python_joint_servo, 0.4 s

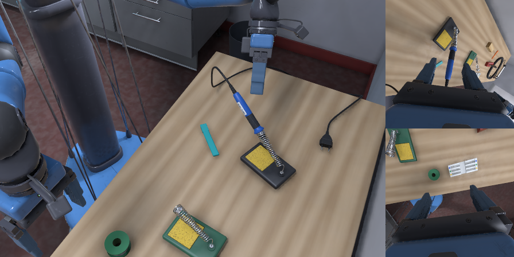R joints 12 20 97 1 -112 148, 548 -307 1069, 10 0 -100, 36 -93 3, 94. L joints 15 3 107 29 -92 -152, 518 221 1036, 39 -40 -83, 49 -68 55, 63. Torso joints 845. Camera 902 -298 1622, -50 41 -76, 64 77 -1
right.servo_j([0.203, 0.344, 1.697, 0.026, -1.948, 2.583])
right.gripper.move(0.094)
left.servo_j([0.264, 0.046, 1.872, 0.510, -1.603, -2.659])
left.gripper.move(0.063)
torso.move(0.845)

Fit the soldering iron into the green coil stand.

right.servo_j([0.238, 0.342, 1.701, 0.015, -1.948, 2.587])
left.servo_j([0.299, 0.004, 1.849, 0.620, -1.508, -2.670])
